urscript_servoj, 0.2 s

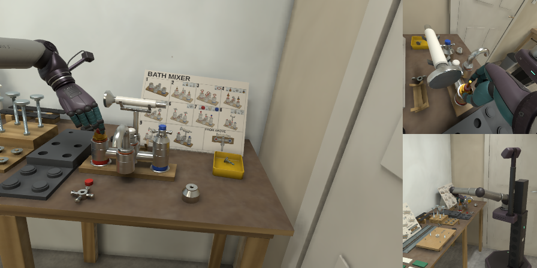R joints -63 70 -75 63 22 92 129, 586 166 133, 32 -20 -93, -47 -88 3, 16, tips 15 25 124, 15 69 125, 6 43 74, -10 40 66, -22 39 60. Torso joints 605. Base. Camera 35 -284 407, 90 23 -36, 29 -95 12
servoj([-1.0922, 1.2270, -1.3123, 1.0947, 0.3898, 1.5973, 2.2564])
rq_move(213)
set_thumb([0.015, 0.025, 0.124])
set_index([0.015, 0.069, 0.125])
set_middle([0.006, 0.043, 0.074])
set_ring([-0.010, 0.040, 0.066])
set_little([-0.022, 0.039, 0.060])
set_torso([0.605])
set_base([0.000, 0.000, 0.0000])

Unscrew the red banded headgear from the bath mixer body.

servoj([-0.8893, 1.2885, -1.2751, 0.7985, 0.4943, 1.9506, 2.5578])
set_index([0.015, 0.068, 0.125])
set_little([-0.021, 0.039, 0.060])
set_base([0.000, 0.000, -0.0001])
